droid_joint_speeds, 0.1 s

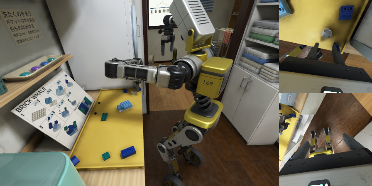R joints 132 43 -94 117 -52 98 -105, 311 -141 290, 0 0 -100, 0 -100 0, 110. L joints 98 33 -106 110 -89 78 -62, 406 108 56, 3 3 -100, 68 -73 0, 45. Torso joints 391. Base. Camera -214 734 571, 59 -61 -53, -74 -67 -6

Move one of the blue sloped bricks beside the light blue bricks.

[0.00, -0.01, 0.00, 0.00, 0.00, 0.00, 0.00, 0.00, -0.03, 0.03, 0.03, -0.06, 0.07, -0.03, -0.09, 0.59, 0.000, 0.000, 0.000, 0.00]
